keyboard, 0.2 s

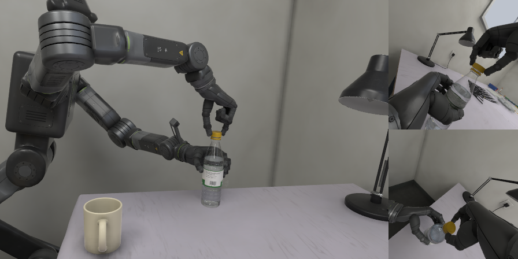R 76 187 888, 0 100 0, 90 0 44, 15, tips 16 25 124, 15 67 125, 7 44 64, -9 41 58, -21 41 52. L 74 296 894, 16 20 -97, -97 21 -12, 52, tips 16 -13 124, 22 -81 125, 4 -77 126, -12 -74 121, -27 -75 109. Camera 407, 1 21 98, 100 -6 0

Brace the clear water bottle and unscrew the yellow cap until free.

R> q18 x15 middle 0 1 0 ring -1 1 -1 L> x15
